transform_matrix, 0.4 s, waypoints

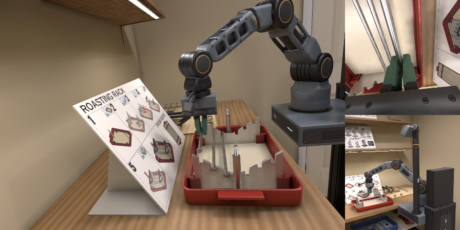R 506 335 111, 0 -1 -100, 100 -5 0, 7. Base. Camera 486 909 332, 17 -95 -28, -98 -13 -14
matrix: 0.047 0.999 0.003 0.506 0.999 -0.047 -0.008 0.335 -0.007 0.004 -1.000 0.111; gripper: 0.007
base: 0.000 0.000 0.000

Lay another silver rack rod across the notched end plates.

matrix: 0.047 0.999 0.001 0.505 0.999 -0.047 0.001 0.343 0.001 0.001 -1.000 0.105; gripper: 0.000
